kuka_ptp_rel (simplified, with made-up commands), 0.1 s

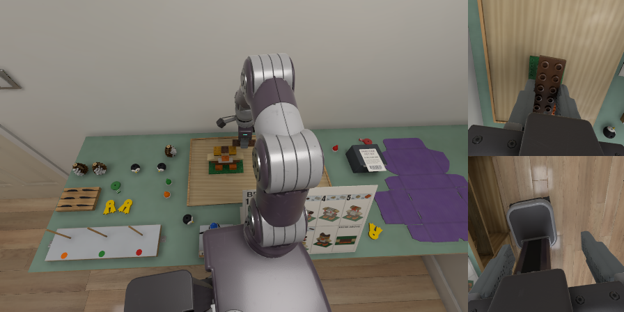R joints -5 -2 35 124 0 23 5, 306 -166 239, 0 0 -100, 0 -100 0, 94. L joints 88 16 51 79 1 33 -99, 74 574 179, 1 1 -100, -17 -99 -1, 31. Torso joints 804. Base. Head 81 57. Camera -49 71 867, 9 54 -84, 99 -16 0

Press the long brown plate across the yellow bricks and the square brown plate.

L: PTP_REL {A1 2.79, A2 0.82, A3 -0.07, A4 -0.53, A5 -0.10, A6 -0.35, A7 -1.97}
L: GRIP(20.6)
